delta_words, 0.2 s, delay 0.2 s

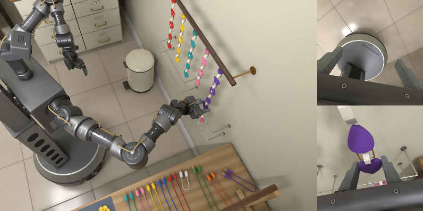R 292 1148 614, 81 47 35, 40 0 -92, 45. L -469 1340 956, 0 100 0, 93 0 -37, 110. Base. Camera 2085, 4 88 47, 100 -4 0

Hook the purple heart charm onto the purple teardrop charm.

R down 10 tipaway 0 open 10 L right 0 B500500500
